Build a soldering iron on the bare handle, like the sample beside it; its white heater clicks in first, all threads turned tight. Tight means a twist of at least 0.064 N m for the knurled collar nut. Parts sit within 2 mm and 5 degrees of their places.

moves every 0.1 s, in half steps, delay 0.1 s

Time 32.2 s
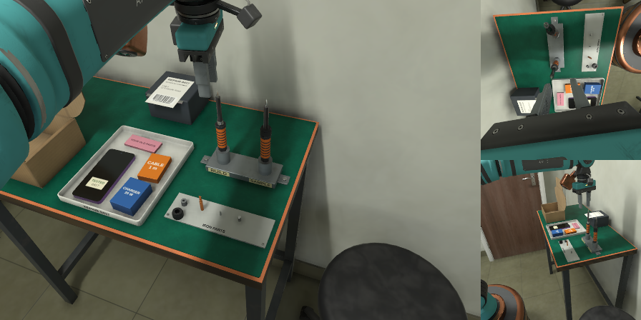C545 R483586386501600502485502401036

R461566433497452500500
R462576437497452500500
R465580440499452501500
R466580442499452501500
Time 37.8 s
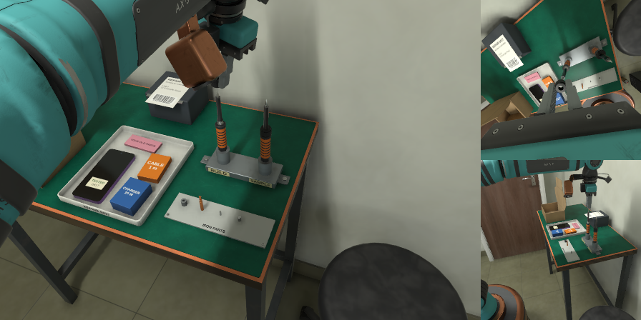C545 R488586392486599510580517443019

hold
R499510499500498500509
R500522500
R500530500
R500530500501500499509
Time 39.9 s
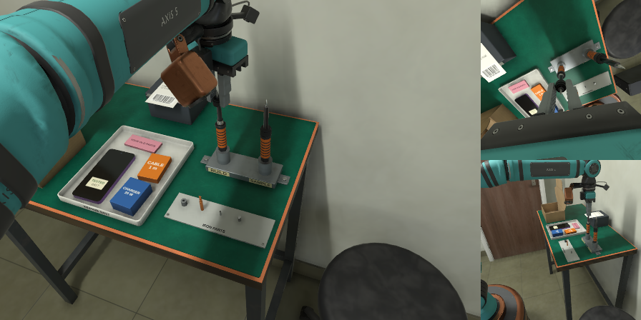C545 R488597392500600500582500442020

hold
hold
R500510497501500499504
R500526497
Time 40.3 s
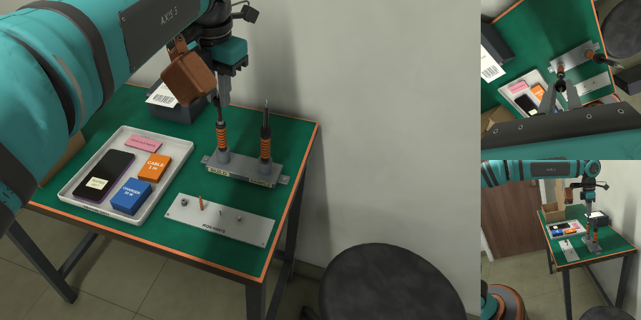C545 R488597392500600500582500442020

R499540496506500497500
R499546499506500497500
R497540497507500496500
R499532499
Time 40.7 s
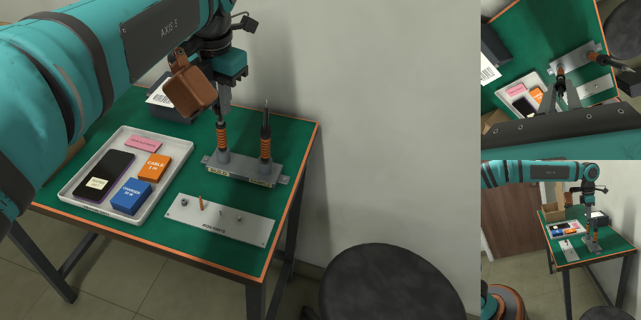C545 R488603392502600502582500442019

R499524499503500497500
R500516497
R500508497496500501500
R500502497491506505500
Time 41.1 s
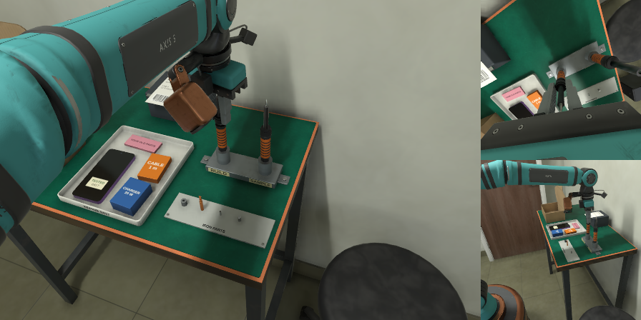C545 R488608392503600505582500442020

R499504499491544508500
R499504499494586505500
R500504497498624504500
R500502497500638503500
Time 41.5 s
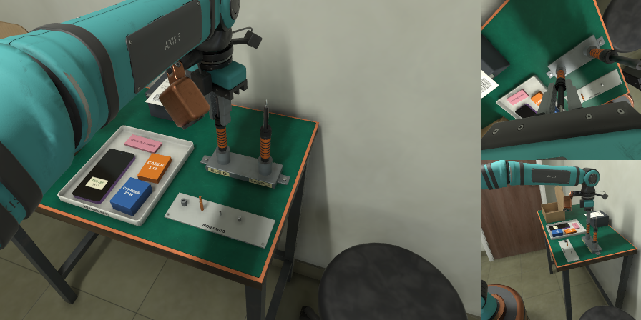C545 R488608392501600501569500428020

R500502497501644501500
R499502499500644500500
R499502499500646500500
R499502499501646501500
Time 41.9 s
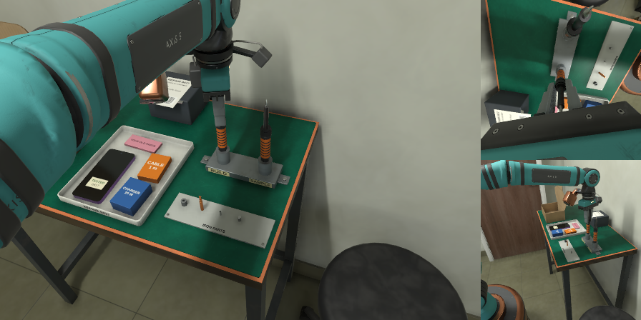C545 R488608392501600500496500400019

R500502497501646501500
R500502497503646500500
R499502499503646500500
R499502499501646499500
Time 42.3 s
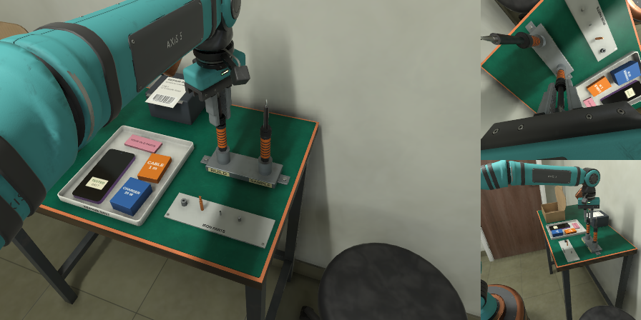C545 R488608392500600500423500436019

R499502499501644499500
R501502499501644499500
R501502499501646499500
R500502497501642499500
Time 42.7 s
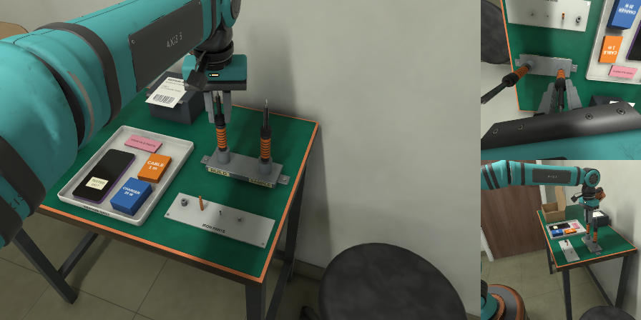C545 R488608392500600500401500514019

R500502497501604499500
R500502497501558499510
hold
hold
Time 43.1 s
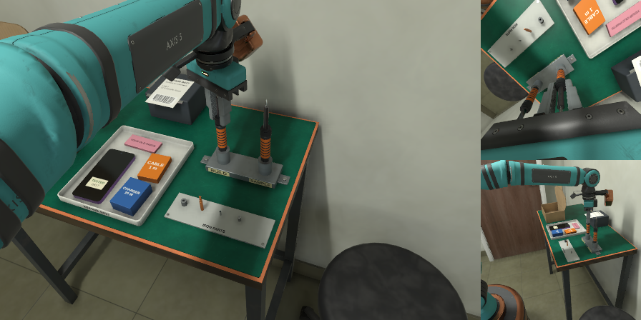C545 R487608392500600500430500571023

hold
R499496499500494500500
R499498499500458500500
R500498500500414500500
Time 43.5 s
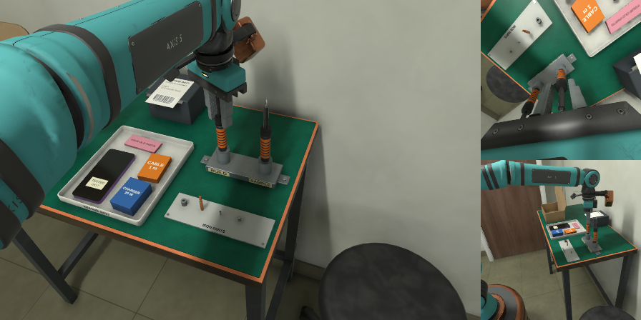C545 R488609392500600500431500572029

R499498499500376500500
R499496499500360500500
R500496497500356500500
R500496497500356500500
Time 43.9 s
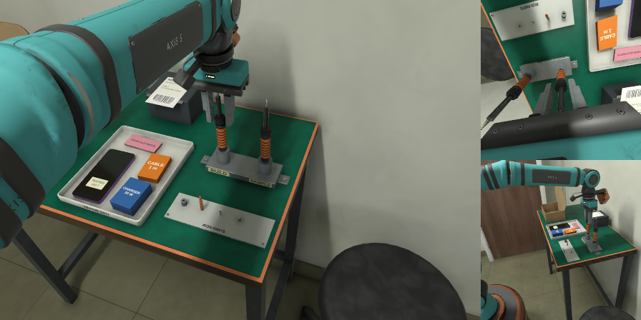C545 R488609392500600500403500522029

R500498497500356500500
R499498499500356500500
R500498500500356500500
R500498500499356501500
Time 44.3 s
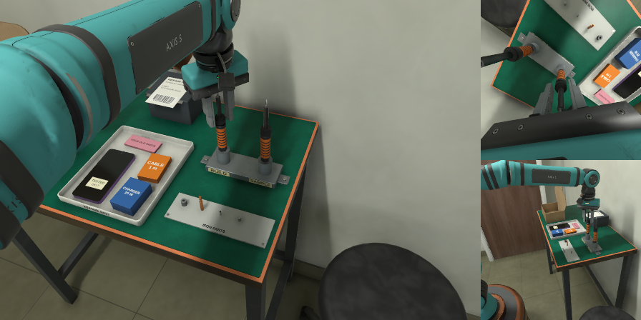C545 R488609392500600500418501443029

R500498497497356500500
R500498497499356499500
R499496499500356500500
R499496499500356500500
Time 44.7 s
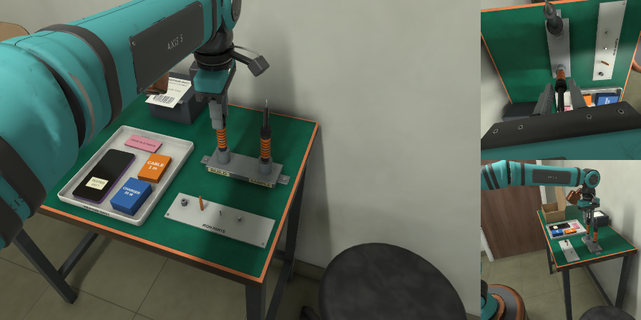C545 R488609392500600500488500401029

R499498499500356500500
R499498499499362499500
R500498497499398499500
R499498499499442499500
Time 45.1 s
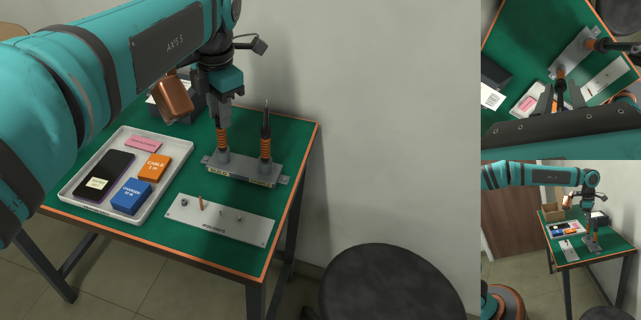C545 R488609392500600501565500424029

hold
R499496499500496500495
hold
R501496499500502500495
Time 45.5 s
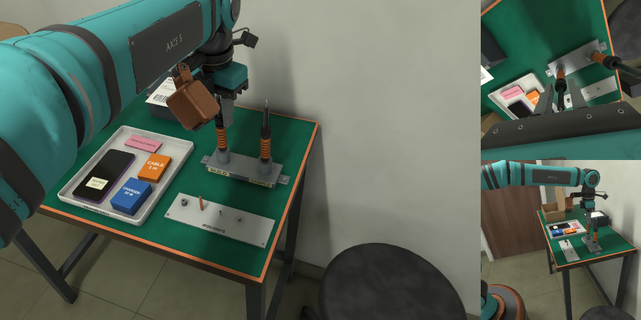C545 R487609392500600500582500443025

hold
R500498497500500500495
hold
R499498499500506500495
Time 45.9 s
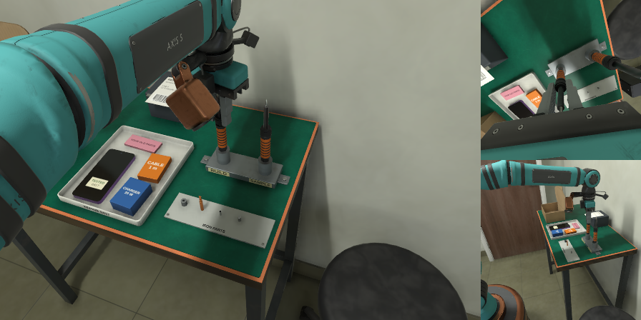C545 R488609392500600500582500443021

R499498499500542500500
R499498499500588500500
R500498497500624500500
R500498497500640500500
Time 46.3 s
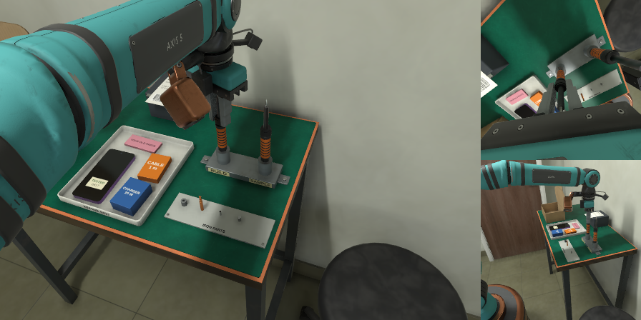C545 R488609392500600500569500428020

R501498499500642500500
R501498499501644499500
R500498497501644499500
R500498497501644499500
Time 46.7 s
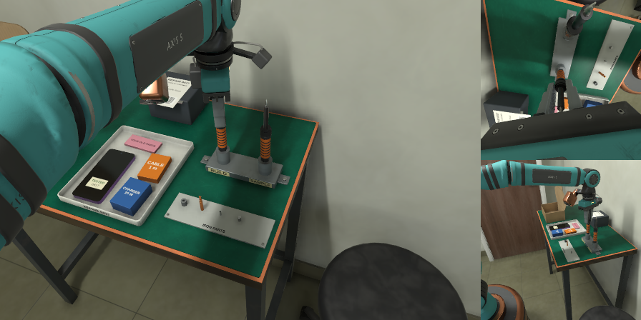C545 R488609392500600499495499400020

R500498497503644500500
R500498497503644500500
R500498497501644499500
R500498497501644499500
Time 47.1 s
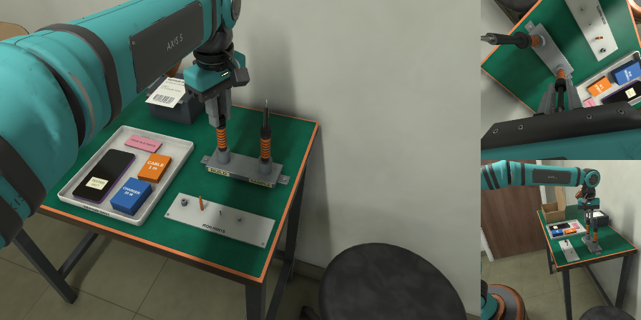C545 R488609392500600500423500437020

R501498499500644500500
R501498499501644499500
R501498499501644499500
R499498499500640497500
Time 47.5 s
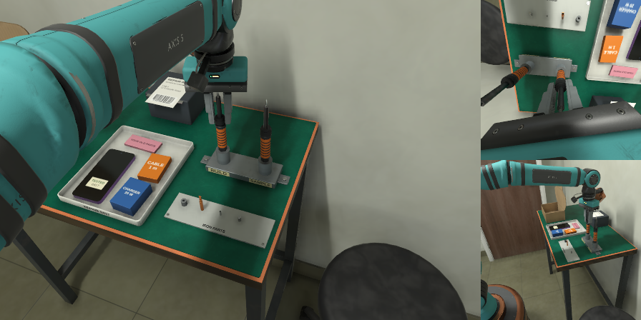C545 R488609392499600500401499515020

R499498499501602499500
R499498499499556499500
hold
R500498497500504500500
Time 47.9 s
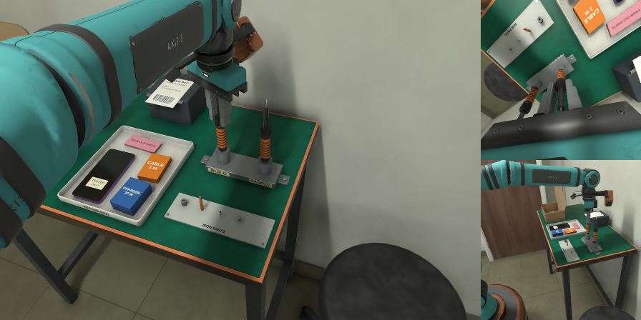C545 R488609392500600500430500571020

R500498497500502500504
hold
hold
hold
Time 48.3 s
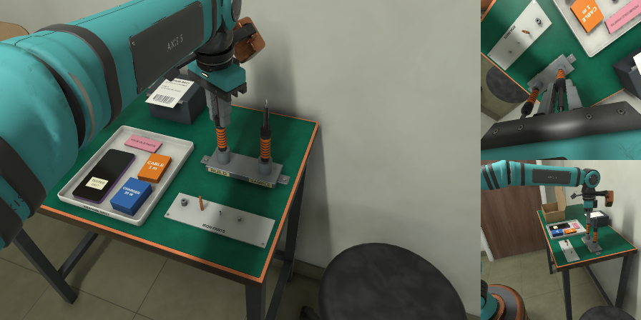C545 R488609392500600500432500573020

R500498497500500500510
R500498497500500500509
hold
hold
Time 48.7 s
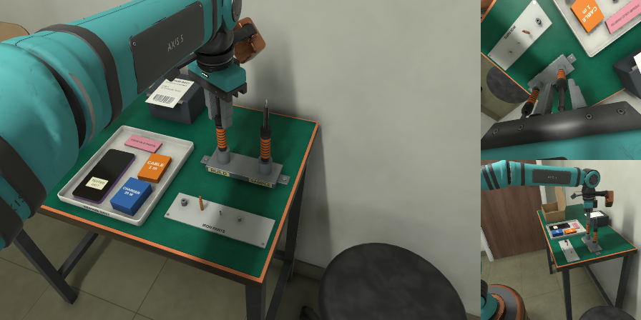C545 R488609392500600500432500573029

R499498499500478500500
R499498499500434500500
R499498499500392500500
R499496499500366500500
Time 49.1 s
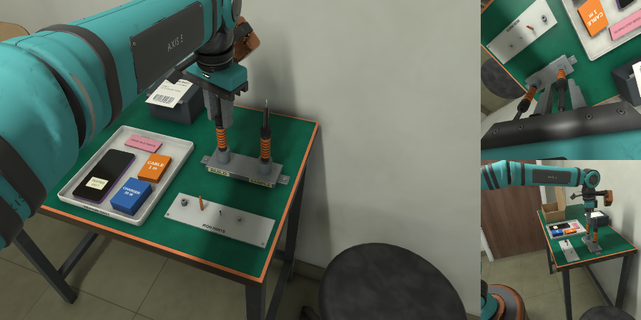C545 R488609392500600500419500558029

R500496500500358500500
R501496499500356500500
R500498497500356500500
R500498497500356500500
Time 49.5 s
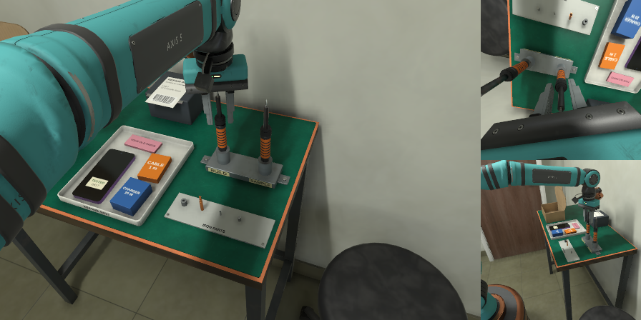C545 R488609392500600500402500481029

R499498499500356500500
R499498499500356500500
R499498499499356501500
R500498497499356501500
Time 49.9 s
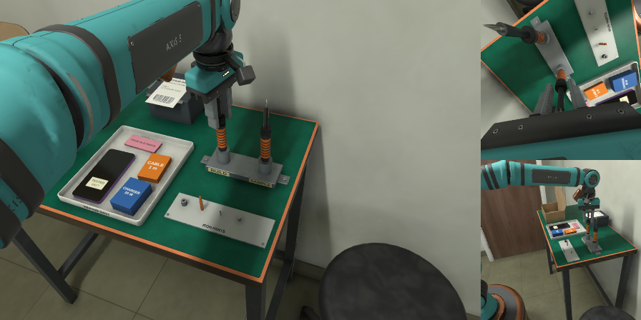C545 R488609392501600500448501414029

R501498499499356501500
R500498500500356500500
R499496499500356500500
R499496499500356500500
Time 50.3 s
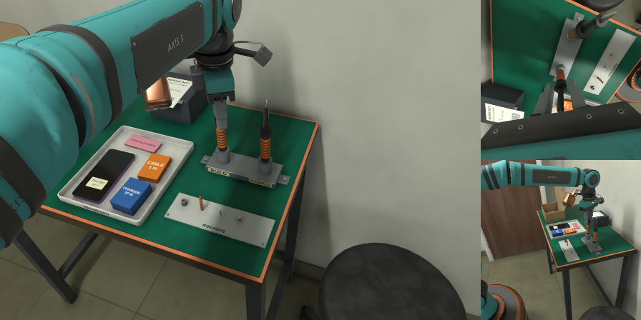C545 R488609392500600500529500404029

R499496499499376499500
R499498499499420499500
R499498499
hold
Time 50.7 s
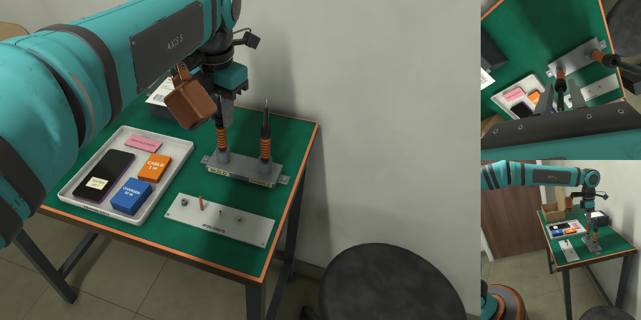C545 R488609392500600500581500441029

R500498497500500500495
hold
R500498497500500500495
hold
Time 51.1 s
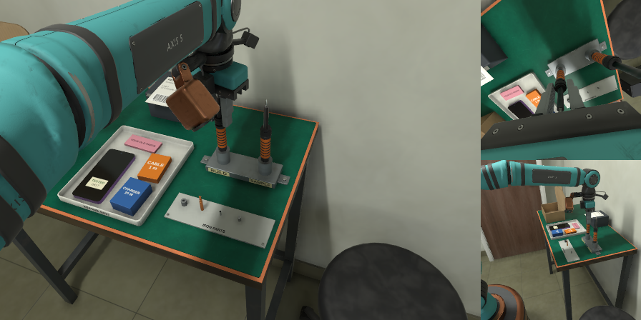C545 R488609392500600500582500443021

R499496499500500500495
hold
R499496499500522500495
R499498499501564499500
R499498499503608500500
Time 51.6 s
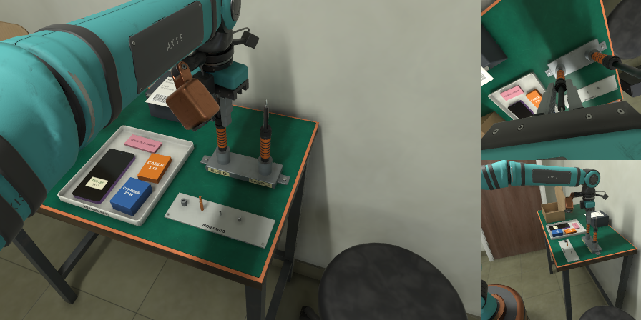C545 R488609392500600500581499441021

R500498497503634500500
R501498499501642501500
R501498499501644501500
R501498499501644501500
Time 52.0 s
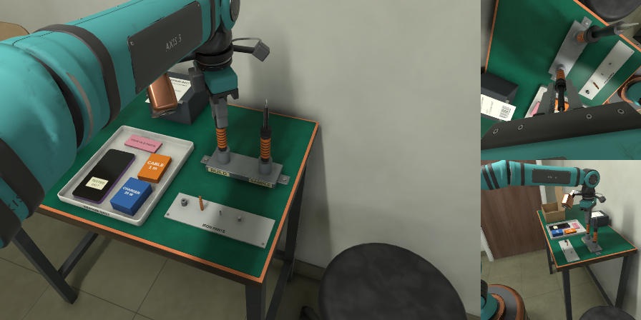C545 R487609392501600500526500403021

R500498497501644499500
R500498497501644499500
R499498499501644499500
R499498499501644499500
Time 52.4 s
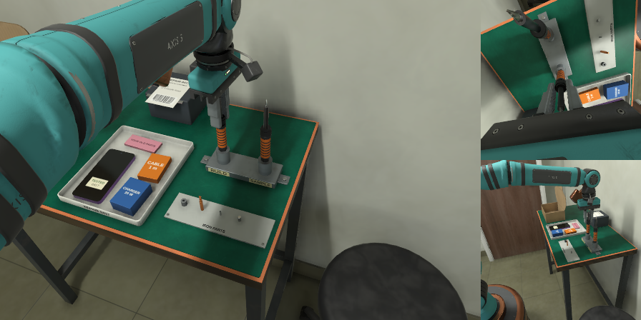C545 R488609392500600499446500416021

R501498499501644499500
R501498499501644499500
R501498499501644499500
R500498497501644499500
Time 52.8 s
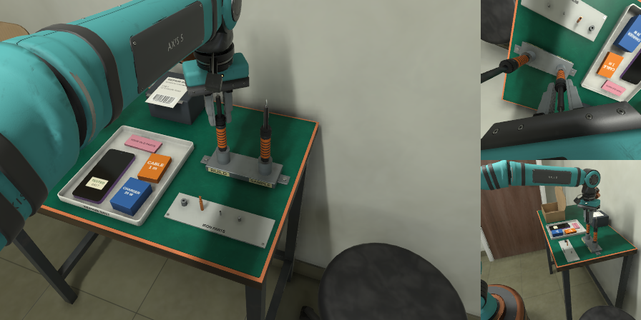C545 R488609392500600499401499484021

R500498497501644499500
R500498497500622497500
R500498497500580497500
R501498499500536497510
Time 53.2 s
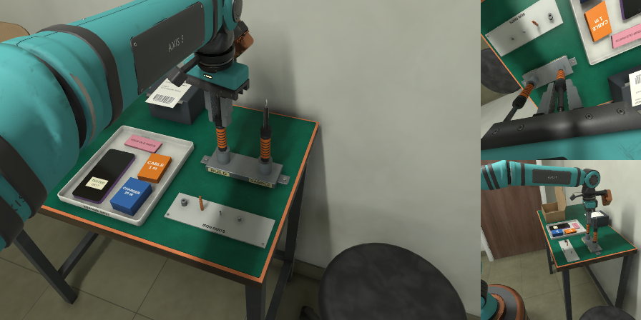C545 R488609392499600500421499561021

R500496497500510497508
hold
R499496499500500500500
R499498499500478500500
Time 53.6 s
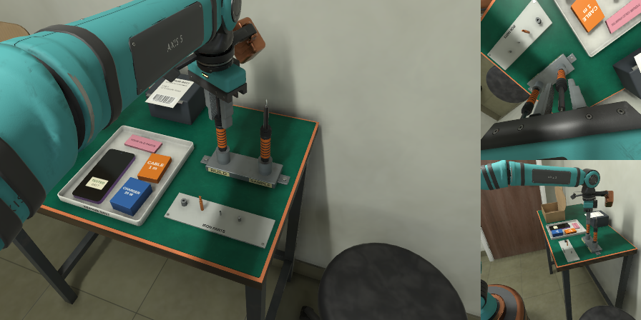C545 R488609392500600500432500573029

R500498500500436500500
R499498499500392500500
R499498499500366500500
R499498499500358500500
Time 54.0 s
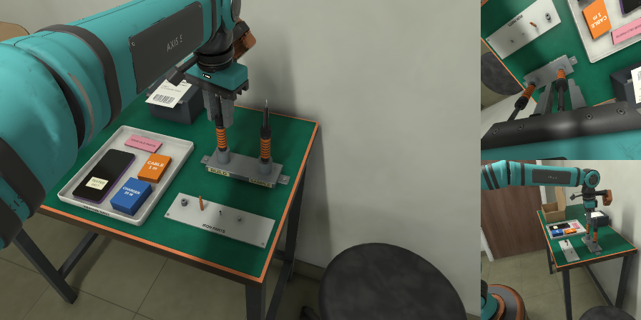C545 R488609392500600500414500551029

R500498497500356500500
R500496497500356500500
R500496497500356500500
R499496499500356500500
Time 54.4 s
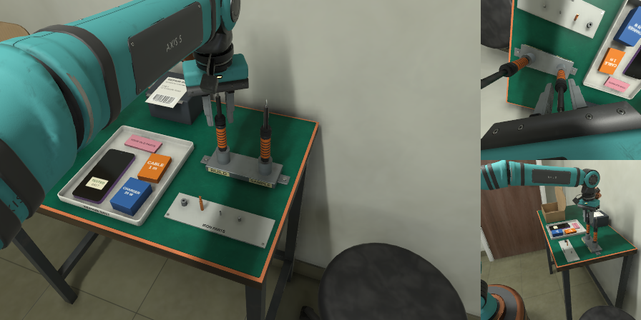C545 R488609392501600500404501471029

R500498500499356501500
R500498500497356500500
R501498499497356500500
R500498497500356500500
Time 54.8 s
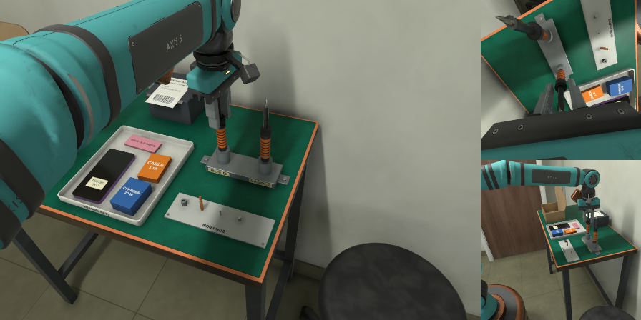C545 R488609392500600500458500409029

R500498497500356500500
R499498499500356500500
R499498499499356499500
R499498499499376499500
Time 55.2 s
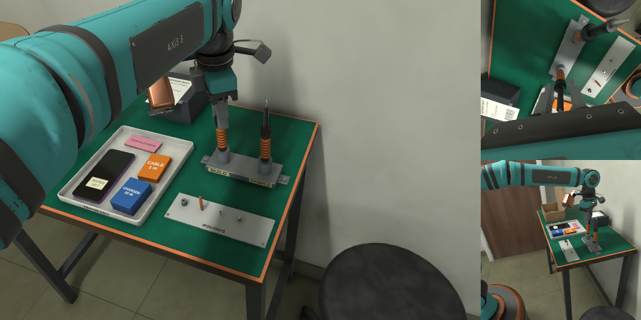C545 R488609392500600500539500408029

R499496499500420500500
hold
hold
R500498497500500500495
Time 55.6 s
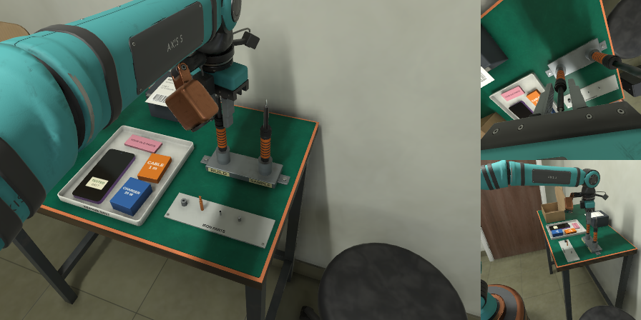C545 R488609392500600500582500442029

hold
R500498497500500500495
hold
R499498499500500500495
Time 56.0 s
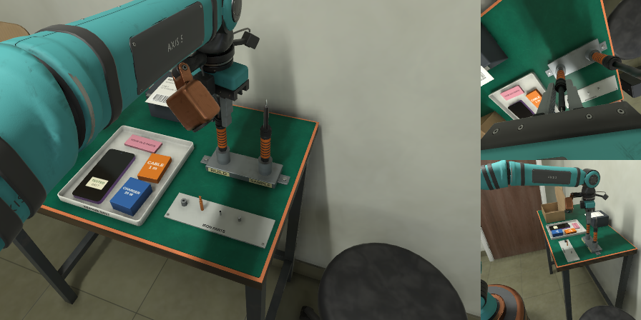C545 R488609392500600500582500443021

hold
R499498499500500500495
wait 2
R499498499500546500500
R499498499500594500500
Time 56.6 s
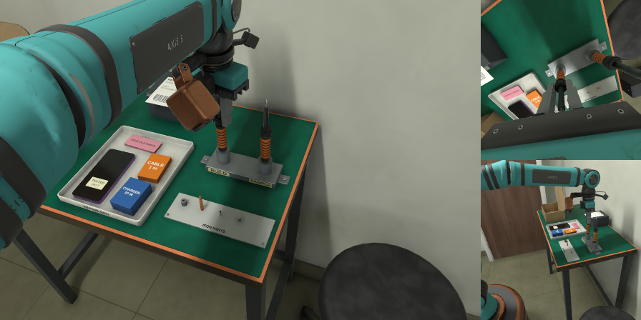C545 R488609392500600500582500442021

R499498499500632500500
R499498499500642500500
R500498497501642501500
R500498497503644500500
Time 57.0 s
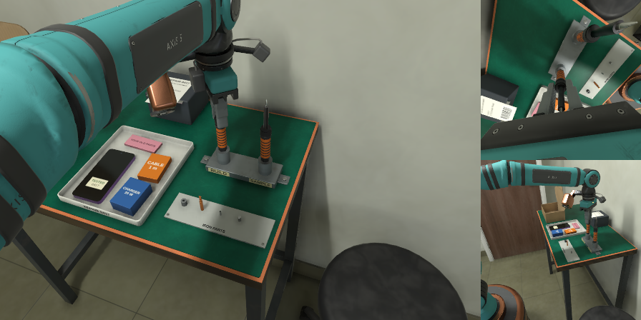C545 R488609392500600499524499403021

R500498497503644500500
R501498499501644499500
R500498500501644499500
R500498500501644499500
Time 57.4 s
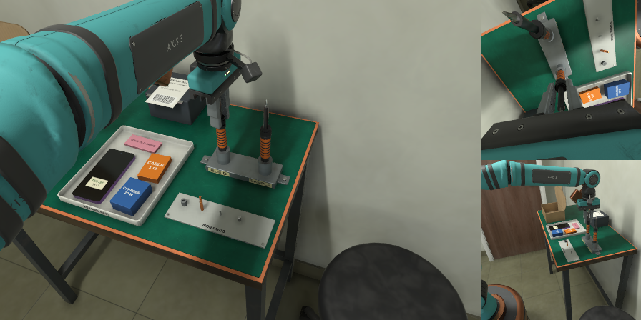C545 R488609392500600500444500417021

R499498499501644499500
R500498497501644499500
R500498497501644499500
R500498497501644499500
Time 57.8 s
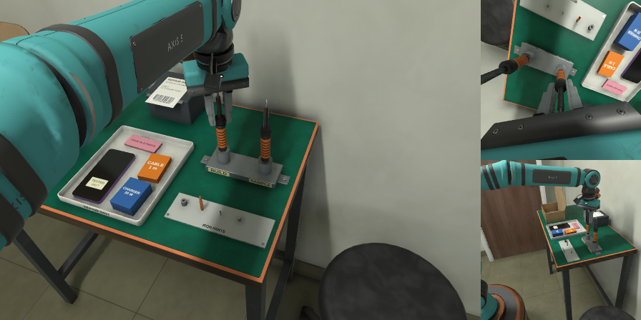C545 R487609392500600499401500486021

R500498497501644499500
R501498499501636499500
R501498499500598497500
R501498499499552499510
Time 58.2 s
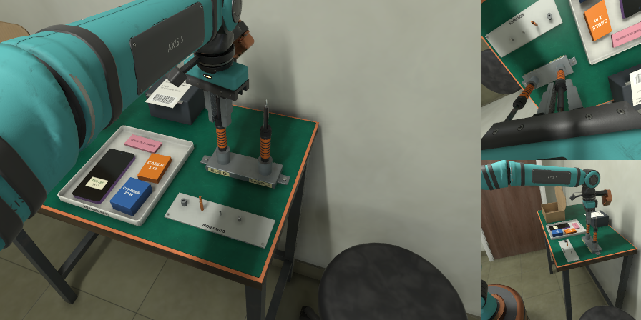C545 R488609392499600500422499562021

R500498497499518499508
hold
R499496499
R499496499501492499500
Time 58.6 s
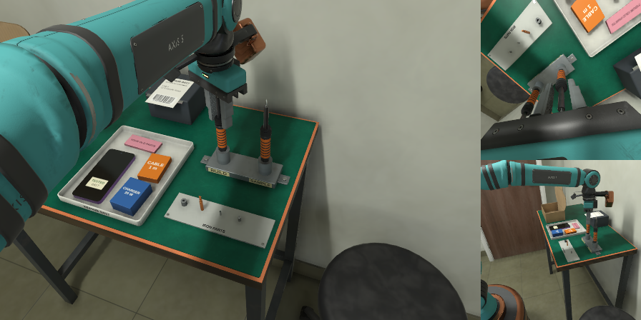C545 R488609392500600500432500573029

R499496499500452500500
R499498499500408500500
R499498499500372500500
R499498499500360500500
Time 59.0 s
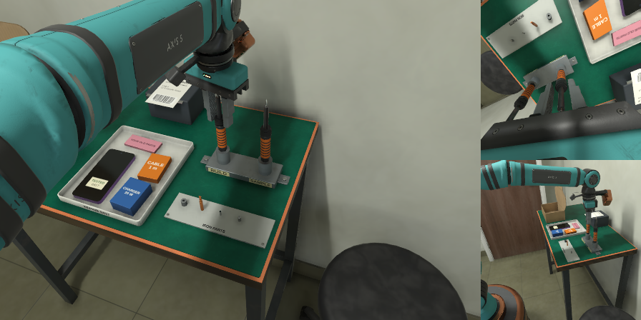C545 R488609392500600500413500549029

R500498497500356500500
R500496497500356500500
R501498499500356500500
R499498499500356500500
